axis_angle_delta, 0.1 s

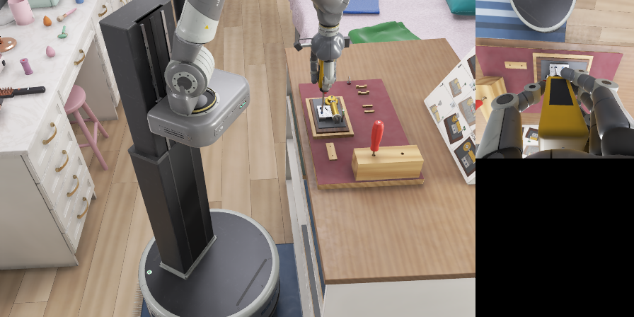R 330 334 205, 0 2 -100, -52 85 2, 36, tips 0 -26 175, 30 19 176, 0 34 179, -30 19 176. Base. Camera 776 -868 1066, -41 61 -68, 86 51 -6

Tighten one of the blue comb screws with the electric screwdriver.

position: -0.1 -0.1 -0.6; rotation: -0.64 0.76 -0.02 0.2; gripper: 2.1; thumb: 0.0 1.2 -0.3; index: 0.0 0.0 0.0; middle: 0.0 -2.2 -0.6; ring: 0.0 -0.1 0.0
base: 0.0 0.0 0.0
